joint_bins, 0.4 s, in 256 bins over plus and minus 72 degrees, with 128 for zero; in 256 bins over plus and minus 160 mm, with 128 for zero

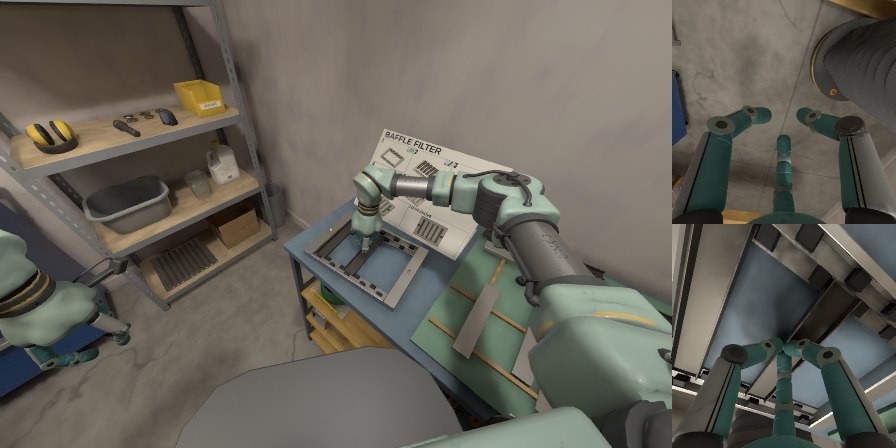R joints 85 31 -100 80 -120 93 -23, 564 -194 879, -2 -1 -100, -72 -70 2, 2, tips 0 -10 146, 5 6 145, -8 5 145. L joints 110 78 -107 133 -120 109 -81, 331 362 1004, 1 0 -100, -17 -99 0, 34, tips 0 25 147, 22 -12 146, -21 -12 147. Torso joints 390. Base. Camera 107 -14 1430, 72 -13 -68, -18 -98 0

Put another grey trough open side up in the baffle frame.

128 128 128 128 128 128 128 12 128 126 128 130 129 128 127 128 128 128 128 128 128 128 128 128 61 128 128 128 128 128 128 128 128 128 128 128 128 128
